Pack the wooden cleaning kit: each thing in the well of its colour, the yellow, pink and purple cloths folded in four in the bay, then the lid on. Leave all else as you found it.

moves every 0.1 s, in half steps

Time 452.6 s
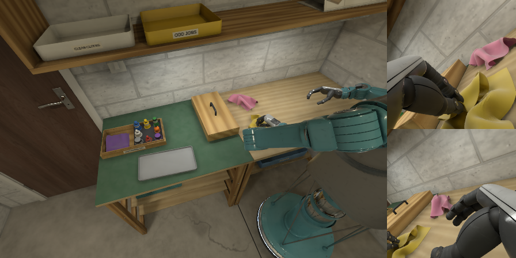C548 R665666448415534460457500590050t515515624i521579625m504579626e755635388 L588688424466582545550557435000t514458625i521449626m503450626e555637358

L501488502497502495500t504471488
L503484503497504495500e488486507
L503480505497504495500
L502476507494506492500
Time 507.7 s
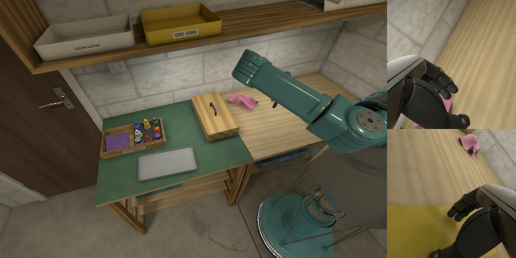C548 R693693430497600502418496557059t516512625i521584626m504588625e765595405 L601655432501600500467501406038t515480624i521426625m504427625e541570373

R503476495505524505500t501522497i500485499m500490499e529516460
R502480494503520505500t499494499i500500499m500497500
R501490496501510502500t499493500i500499500m500496501
Rt499494501m500496501
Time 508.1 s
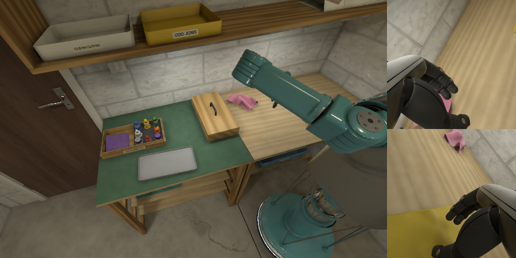C548 R694690429495600504425493566048t515517624i521577625m504581625e769597399 L601655432501600500467501406038t515480624i521426625m504427625e541570373

hold
R500500500t500502500m500495500
R501498496502504501500t500508499i500494499m500497499
R502494492503508503500t500501500i500499500m500497500
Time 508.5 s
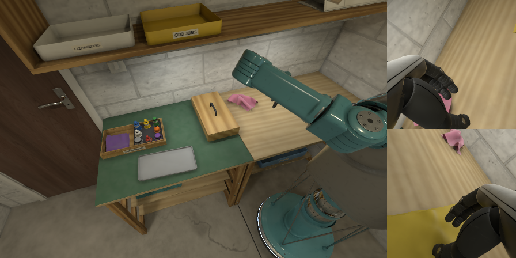C548 R694690429494600505426492567038t515522624i521573625m504576625e769598398 L601655432501600500467501406038t515480624i521426625m504427625e541570373

R504492485507516506500t500499500m500499500
R508488479510522509500
R509490475512524509500
R509492473516522510500i500501500
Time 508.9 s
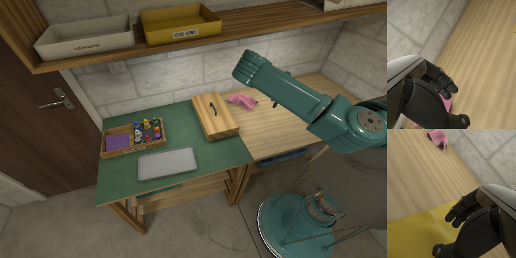C548 R695687425489598514438482577041t515519624i521574626m504575625e773600393 L601655432501600500467501406038t515480624i521426625m504427625e541570373

R508496469518522511500
R509498465518522511500
R507500465518520511500
R507500465520520510500
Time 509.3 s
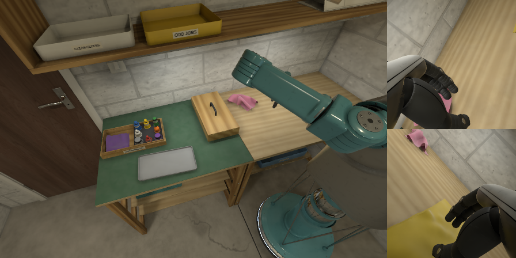C548 R697687418485594529453467582041t515519624i521575626m504575625e774604389 L601655432501600500467501406038t515480624i521426625m504427625e541570373

R507500465520520510500
R509502465518522511500
R509506465520518510500
R509508465523512508500
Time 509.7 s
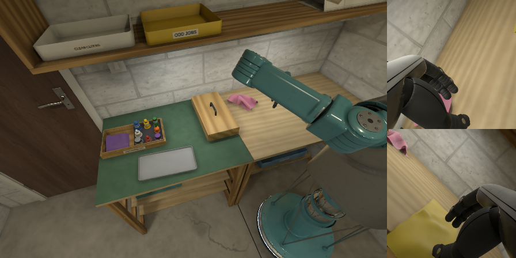C548 R699687411483587545468451581041t515519624i521575626m504575625e772612387 L601655432501600500467501406038t515480624i521426625m504427625e541570373

R509512467525510509500e478548496
R508516469527508509500
R506518469527506507500
R506516469525506507500
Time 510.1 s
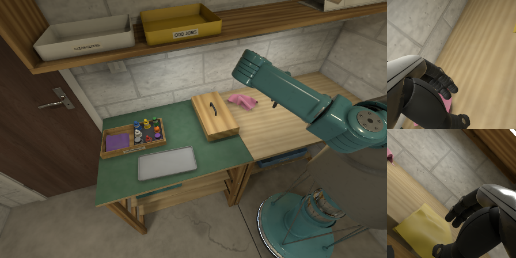C548 R700690405480576562476435572041t515519624i521575626m504575625e767623385 L601655432501600500467501406038t515480624i521426625m504427625e541570373

R508518469527506509500e479550470
R508520471527506509500e480550459
R507522475527504507500e478548459
R505526483527502507500e473544460
